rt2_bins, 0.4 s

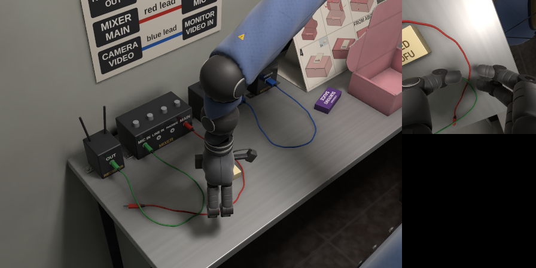R 553 73 46, 0 1 -100, -92 39 1, 25, tips 0 -24 159, 15 23 160, -15 23 160. Base. Camera -38 435 903, 64 -35 -68, -48 -88 0

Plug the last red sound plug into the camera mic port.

0 128 128 118 127 128 128 214 128 128 128 128 128 128 128 128 128 128 128 128
